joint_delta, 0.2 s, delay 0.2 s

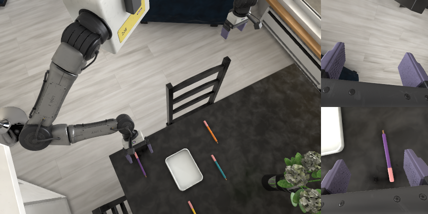R joints -20 65 -20 129 -5 -72 -84, 354 -438 824, 62 -41 -67, -58 -81 -5, 94. L joints 65 58 -66 114 -99 90 24, 475 279 986, 5 -12 -99, -48 -87 8, 94. Torso joints 428. Base. Camera 490 -503 1774, -16 31 -94, 88 48 1

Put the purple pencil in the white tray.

R431508538502436513513500 L499500500500499500500500
